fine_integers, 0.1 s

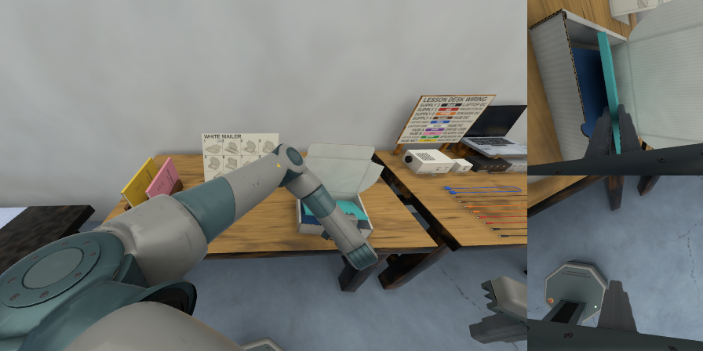R 426 -299 218, 0 0 -100, 1 -100 0, 0. L 688 42 90, 80 39 -45, 40 20 89, 12. Base. Head 33 40. Camera 127 43 707, 64 41 -64, 54 -84 0
42563,-29946,21806,31397,118,-11,0,68845,4178,8997,12078,19360,11984,1176,0,0,0,5688,6989

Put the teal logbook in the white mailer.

42589,-29914,21778,31386,117,-18,0,69512,4589,8283,13281,21240,9906,2676,-1,-7,2,5687,6989
